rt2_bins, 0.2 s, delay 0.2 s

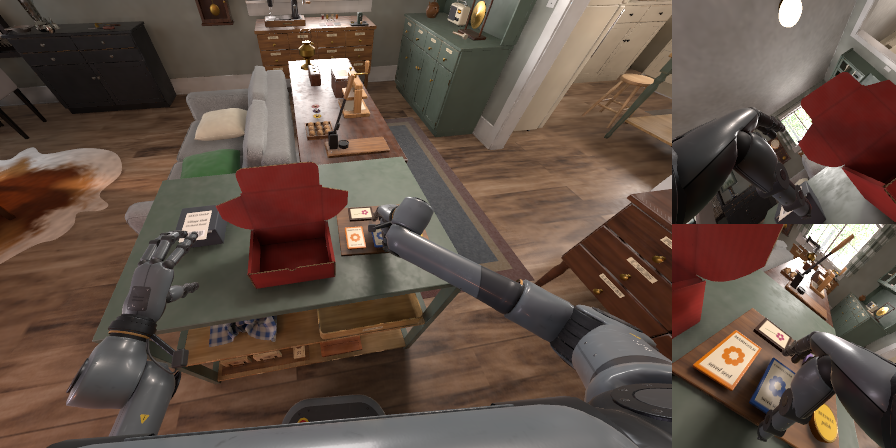R 589 -181 47, 1 2 -100, 100 2 1, 96, tips 17 -11 122, 29 105 124, 6 106 125, -18 106 121. L 424 289 192, 82 -12 -56, -56 8 -83, 96, tips 17 13 122, 29 -106 123, 6 -107 125, -18 -107 121. Base. Head -4 50. Camera 127 -5 650, 64 -4 -77, -7 -100 0

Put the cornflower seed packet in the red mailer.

0 128 128 125 128 128 128 0 128 128 128 128 128 128 128 128 128 128 128 128 128 128 128 128 128 128 0 128 128 128 128 128 128 128 128 128 128 128 128 128 128 128 128 128
